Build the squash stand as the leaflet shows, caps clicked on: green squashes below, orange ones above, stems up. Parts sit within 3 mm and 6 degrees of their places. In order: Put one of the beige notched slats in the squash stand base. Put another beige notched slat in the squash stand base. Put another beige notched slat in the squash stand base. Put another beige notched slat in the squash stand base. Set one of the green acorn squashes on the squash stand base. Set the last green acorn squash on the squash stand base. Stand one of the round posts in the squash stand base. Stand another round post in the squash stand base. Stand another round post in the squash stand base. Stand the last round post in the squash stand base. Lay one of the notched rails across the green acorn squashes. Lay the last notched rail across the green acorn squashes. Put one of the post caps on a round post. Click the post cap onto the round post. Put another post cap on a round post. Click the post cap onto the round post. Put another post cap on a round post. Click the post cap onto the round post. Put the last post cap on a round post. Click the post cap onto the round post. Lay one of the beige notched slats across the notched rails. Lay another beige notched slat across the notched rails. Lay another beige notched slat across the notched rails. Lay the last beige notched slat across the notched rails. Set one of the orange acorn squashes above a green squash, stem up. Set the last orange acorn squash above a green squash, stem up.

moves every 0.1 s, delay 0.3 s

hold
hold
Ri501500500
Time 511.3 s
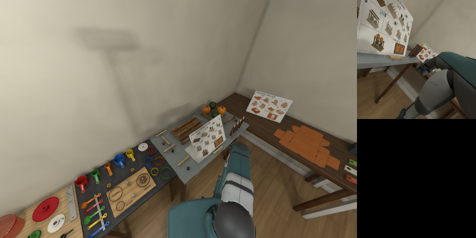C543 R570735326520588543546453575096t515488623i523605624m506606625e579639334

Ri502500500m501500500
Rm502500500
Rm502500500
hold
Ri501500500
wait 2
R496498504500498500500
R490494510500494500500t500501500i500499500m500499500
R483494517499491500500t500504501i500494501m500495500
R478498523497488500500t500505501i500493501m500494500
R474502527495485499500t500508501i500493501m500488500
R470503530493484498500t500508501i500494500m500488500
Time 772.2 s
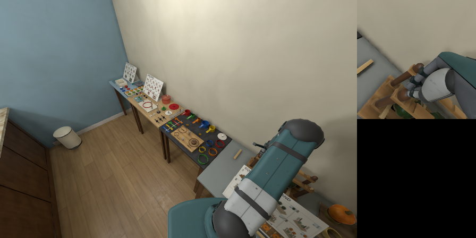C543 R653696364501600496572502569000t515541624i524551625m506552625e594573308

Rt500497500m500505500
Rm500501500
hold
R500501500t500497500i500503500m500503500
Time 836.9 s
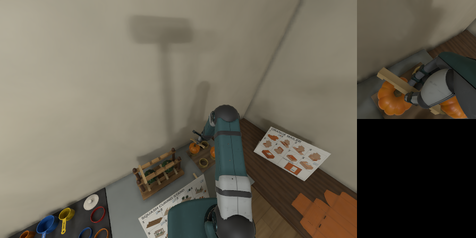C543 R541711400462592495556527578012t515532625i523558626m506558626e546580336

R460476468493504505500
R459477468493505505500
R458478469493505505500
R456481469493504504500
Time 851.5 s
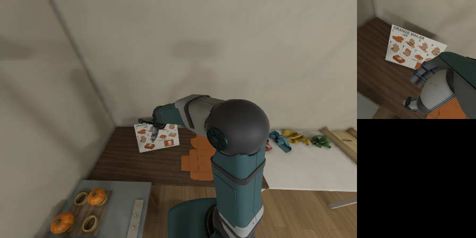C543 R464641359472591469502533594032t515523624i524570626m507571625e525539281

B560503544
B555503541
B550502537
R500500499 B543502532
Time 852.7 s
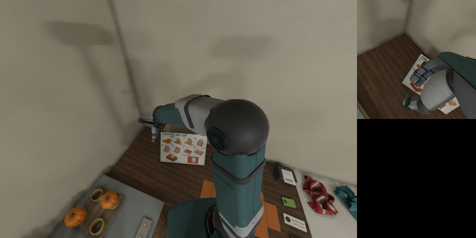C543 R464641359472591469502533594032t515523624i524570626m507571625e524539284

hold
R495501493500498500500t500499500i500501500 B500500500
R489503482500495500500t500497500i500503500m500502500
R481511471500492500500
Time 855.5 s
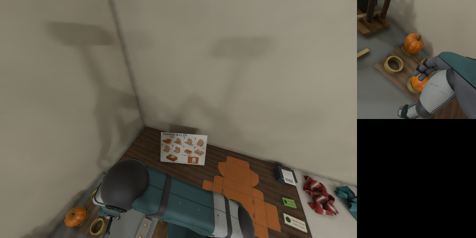C543 R409706277509599492404510524067t515506624i524588626m507587625e472570273

R477534461506483503500
R477534461506483504500
R477534461506483504500
R477534462506483504500
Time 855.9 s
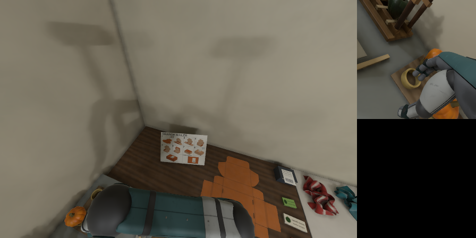C543 R399721261507600502400507500067t515506624i524588626m507587625e462584264

R478533463506484504500
R481531466506484505500
R483528470506485505500
R486523477504489504500
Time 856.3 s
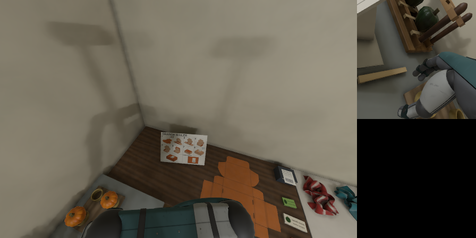C543 R389735246501599512403504476067t515506624i524588626m507587625e457601255

R490516484502494502500
R495509491
R499503496500499501500
hold
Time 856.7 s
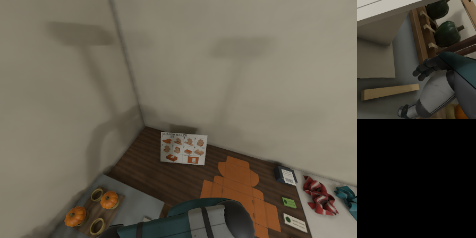C543 R382746236493598519409502459067t515506624i524588626m507587625e456617248

hold
R500507500t500501500i500501500
R500514500t500506500i500499500m500498500
R501518500t500502500i500498500
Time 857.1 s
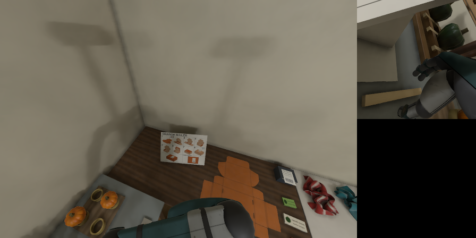C543 R381748234492598519410501457067t515506624i524588626m507587625e456620247

R501516500t500504500i500499500
R504510502t500499500i500497500m500498500
R507503504t500504500i500500499
R511500506500501500500t500501500i500497500m500498500
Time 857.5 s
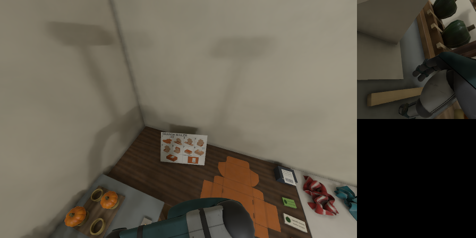C543 R382753234492598519409501458062t515509624i524587626m507586625e456625247

R513500507t500504500i500499500m500498500
R515500507500501500500t500508499i500497500m500496499
R516500506t500508500i500497500m500496500
R516499504t501509500i500495500m500495500
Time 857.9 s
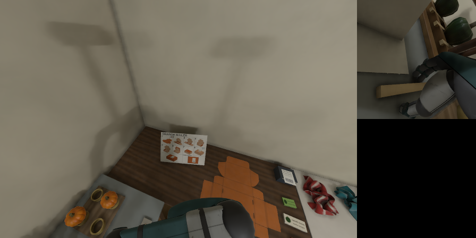C543 R385755236492598519409501458058t515511624i524585625m507584625e456626248

R515500502t500505500i500496500m500496500
R512500501t500495500i500497500m500499500
R508500500
R504500500
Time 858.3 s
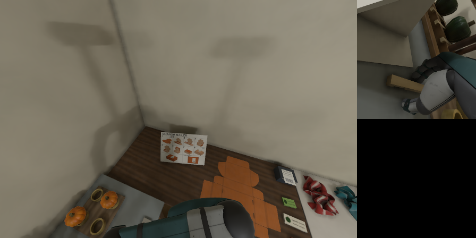C543 R391755237492598519409501459047t515519624i524582625m507580625e455622248

hold
hold
R496499500501499501500
R492499501502498501500t500501500
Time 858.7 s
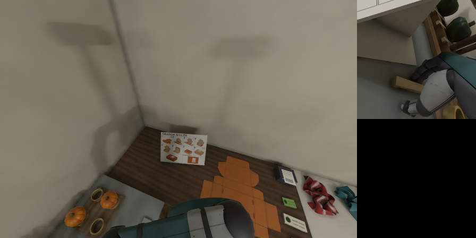C543 R394755238492598519409501459049t515515624i524579625m507579625e456621248

R490499502503497501500t500505500i500498500m500498500
R489499502503496502500t500508500i500496500m500497500
R489500502504496502500t500501500i500499500m500499500
R490500503504496502500t500504500i500497500m500497500
R493501503503497501500t499500500i500499500m500499500
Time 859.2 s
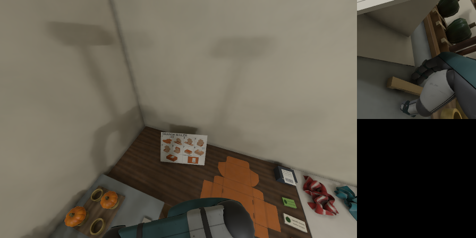C543 R392755238491597521410501456048t515516624i524579625m507578625e456622248

R496500502502498501500t500505500i500497500m500498500
R498500501t500501500i500499500
Rt500498500i500499500
R500500500t500497500
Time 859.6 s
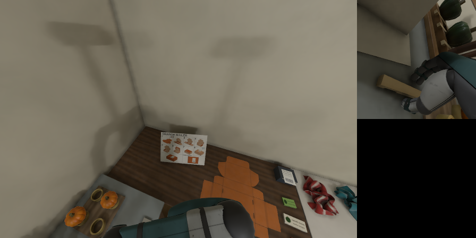C543 R387755239487596525413501451040t515521624i524575625m507575625e456624249

Rt500504500i500495500m500496500
Rt500504500
Rt500504500i500495500m500496500
Rt500504500i500495500m500496500
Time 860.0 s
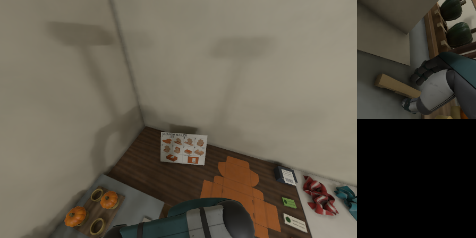C543 R387755239486596526413501450039t515520624i524574625m507574625e455624249

Ri500495500m500496500
Rt500504500i500495500m500496500
Rt500504500i500495500m500496500
Rt500504500i500495500m500496500
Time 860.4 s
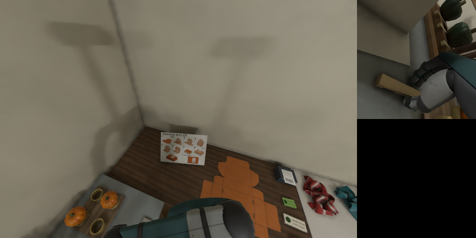C543 R387755239486596526413501450028t515525624i524567625m507569625e455624249

Rt500504500i500494500m500496500
Rt500504500i500494500m500496500
Rt500499500i500494500m500501500
Rt500501500i500497500m499500500
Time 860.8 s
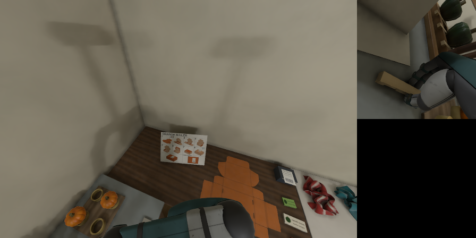C543 R387755239486596526413501450019t515530624i524561626m507564625e455624249

Rt500505499i500498499m500498500
Rt501510497i499497498m500496499
Rt501512497i499496498m500495498
Ri499495498
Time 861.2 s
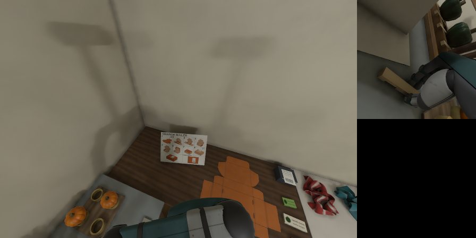C543 R387755239486596526413501450016t515530625i524557626m506563625e455624249

Ri499494498m500495498
hold
hold
R500494500
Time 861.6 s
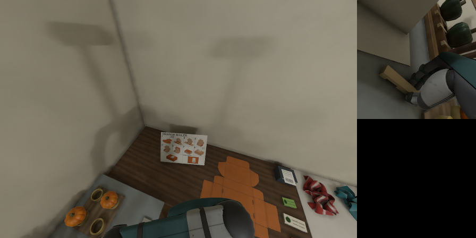C543 R387755239486596526413501450013t515532624i524558626m506562625e455624249

R501489501500501500500
R503486504498504498500
R506487509496507496500
R510486515495511494500
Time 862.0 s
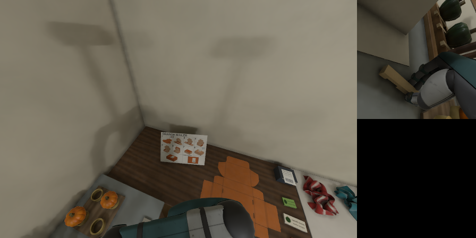C543 R387754239486596526413501450013t515532624i524558625m507561625e455623249

R514486519493514492500
R517485522493515492500
R518484525494516492500
R520483527494516492500t503509497i499493498m500499500
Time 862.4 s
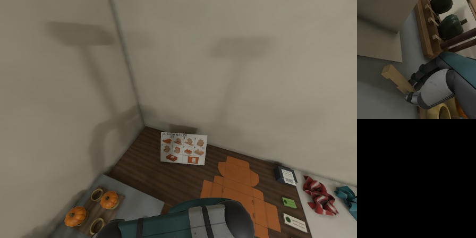C543 R389748243493597522409503459012t515533624i524558626m507560624e455616251

R520483529494517493500
R521483530494517493500
R522483530495517493500
R523482531495517494500
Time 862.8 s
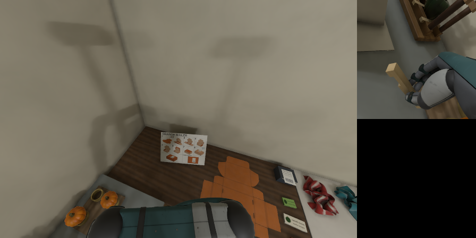C543 R399741253510599510402511483011t515534624i525558626m507560624e456606257

R524482531495517494500
R524483531495517494500
R524483531495517494500
R524483532495518495500i497491497m499498499
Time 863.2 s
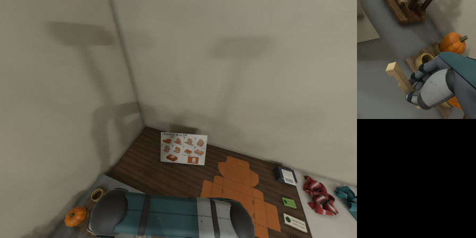C543 R409734265519598498402519507011t515534624i525559626m507560625e458595265

R524483532496518495500
R523484531496517495500
R523484531496517495500
R524484531496518496500
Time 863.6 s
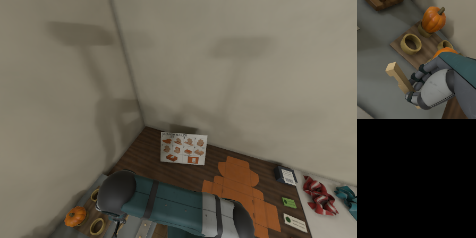C543 R418727276524596487408527527011t515534624i525559626m507560625e463586274

R525484531496518496500
R525484531496518496500
R524485530496518496500
R524485530496518496500
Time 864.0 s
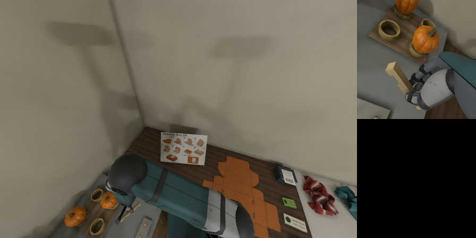C543 R429719289524593473421535550011t515534624i524558626m506560624e468578282

R524485530496517496500
R524485529496517496500
R524485529496518496500
R524485529496518497500
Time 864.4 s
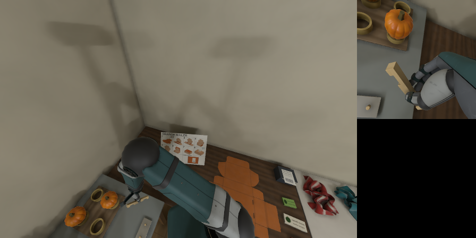C543 R439713301520590461439543567011t515533624i524558626m506560624e476572290

R524486528497518497500
R524486528496518497500
R524486528496518497500
R523486528496518497500
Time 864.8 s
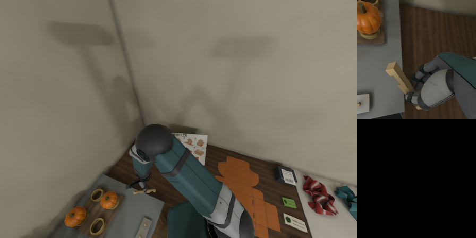C543 R449706312513587452461549578011t515533624i524558626m506560624e484566297

R524486527496518497500
R524486527497518497500
R524487527497518497500
R523486527496518497500m500499500
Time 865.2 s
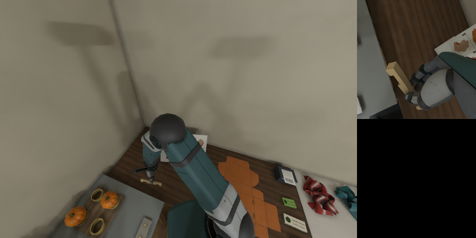C543 R458700323503584445485554583011t515533624i524558626m506560624e492562302

R523486526496518497500
R524487526497518497500
R524487526497518497500
R524487526496518497500
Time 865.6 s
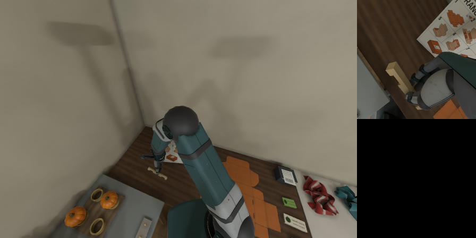C543 R468694334491581442510559580011t515534624i524558626m506560624e501559306

R523487526496518497500
R523486526496518497500
R523486526496518497500t503507499m500500501
R523487526496517497500t503506499i499492497m500501500
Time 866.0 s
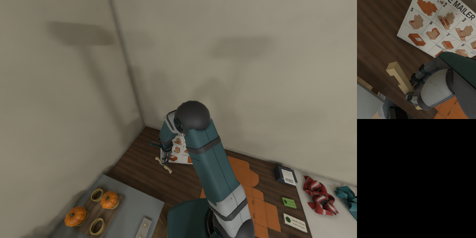C543 R478689345478578442533562571011t515534624i524558626m506560625e509557310

R523487526496517497500t503505499
R523487526496518497500i499493497
R523487526496518497500t502505499i499494498m500499500
R523488525496518497500t502504499i499496499m500499500
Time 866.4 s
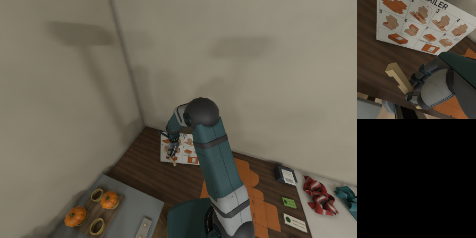C543 R487683356466576445552564556011t515533624i524558626m506560625e516557314

R523488526495518496500
R523488526495517496500
R522489526495517496500t501504499
R522489525495518496500
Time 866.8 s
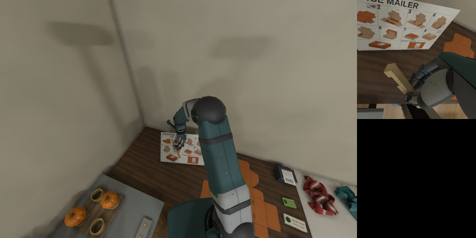C543 R498677368456575451568564536012t516532624i524558626m506560625e522558317

R521490524495518496500i499495498
R520491523495517495500t501506499
R518493521495515496500t502507498i499494498
R516495518496512497500t502506498i499495498
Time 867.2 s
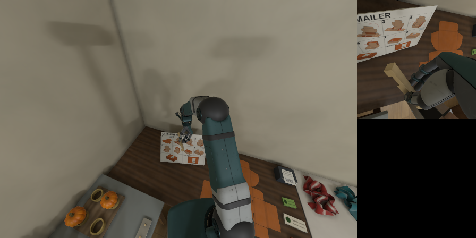C543 R507672379448574458578561512012t516532624i524558626m506560625e527562323

R512498514497508498500t502507498i499494498m500499499
R507500508499504499500
R502500503t501505499
Rt501506499i498494498
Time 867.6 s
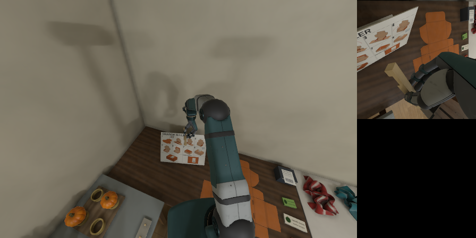C543 R515670387444575464582557491012t516533624i524558626m506560625e531568328

hold
hold
hold
B497500497
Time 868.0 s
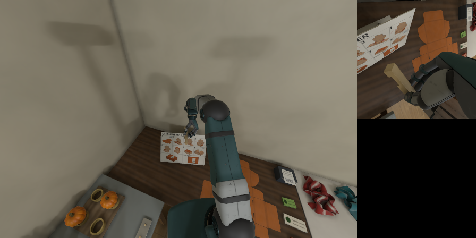C543 R516670389444575465582557489012t516532624i524558625m506559624e532570330

B487500489
B474501477
R502498497 B461501466
R503498496500501500500 B450502458
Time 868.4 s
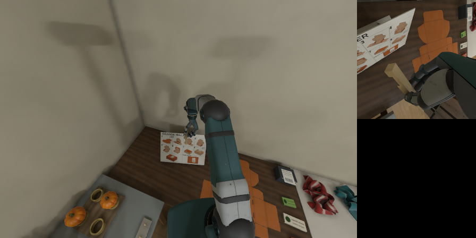C544 R516670389444575464582557489012t515532624i524558625m506559624e531569330

R502499498 B442502450
B437503446
B436503445
B439503447
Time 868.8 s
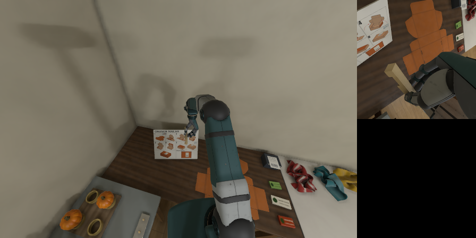C543 R516670389444575465582557489012t515532624i524558625m506559624e530570332

B446503453
B454502461
B465501472
R498501502 B479501483
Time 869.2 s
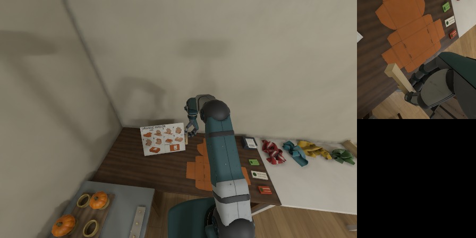C543 R516669389443575465582557489012t515532624i524558625m506559624e530570333

R497501502 B491500494
B493500506
B486500518
R499499497500499500500 B476500529
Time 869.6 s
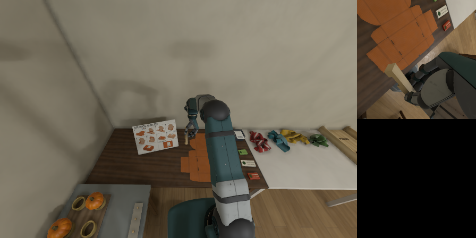C543 R516669390443575465582557489012t515532624i524558625m506559624e531570332

R499497494t502507498 B467499541
Rm500500501 B458498552
B451498561
R499499499 B445497566
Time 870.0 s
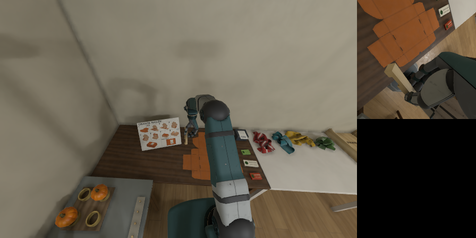C543 R516670389444574464582557489012t515532624i524558625m506559624e533570331

Rt502504499i499495499m501501500 B440496574
B436496578
R500500499 B433495580
Rt501504499 B432495582
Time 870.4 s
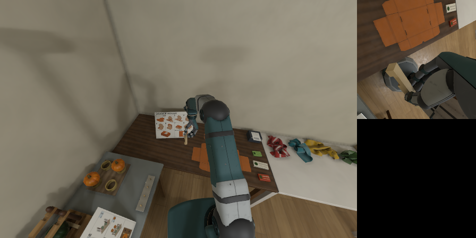C544 R516670389444574464582557489011t515533624i524558626m506560625e534570333

B432495581
B434495578
B438495575
B443496568
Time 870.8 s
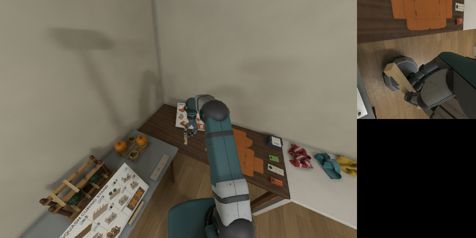C543 R515670389444575464582556489012t516532624i524558626m507560625e534570334

B448497560
B455497552
R502500501 B463498544
B472498532
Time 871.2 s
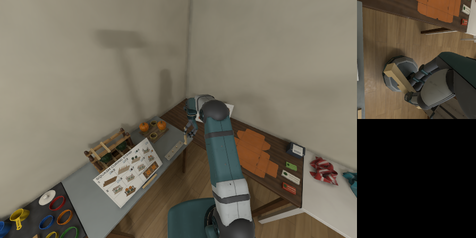C543 R515670389444575464582556489012t515532624i524558626m507561625e533570333

R502501503 B481499521
R503501503 B491499510
B501499505
B511499510
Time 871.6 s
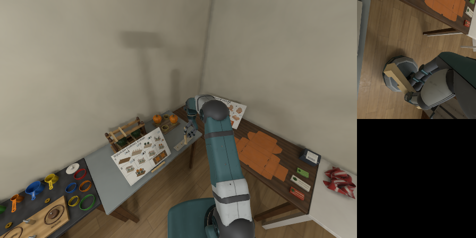C543 R515669389444575464582556489012t515532624i524558626m507561625e532570331

B522500520
B532500532
R498501501 B541501540
B548502548
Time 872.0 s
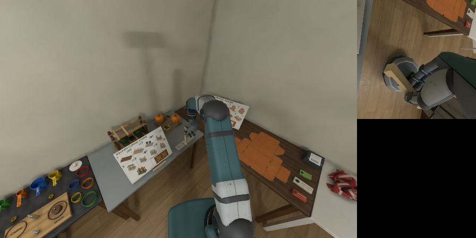C543 R516669389444575464582557489012t515532624i524558626m507561625e532570329

B556502554
B561503558
B566504562
R498500501 B569504565
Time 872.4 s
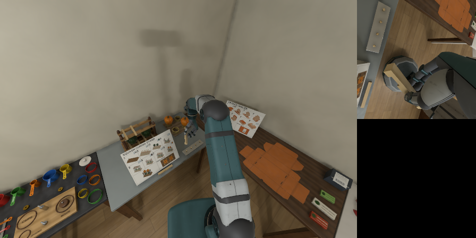C543 R516670389444575464582557489012t515532624i524558626m507561625e533570327

B571504564
B570504565
B568504563
R500500499 B565504560
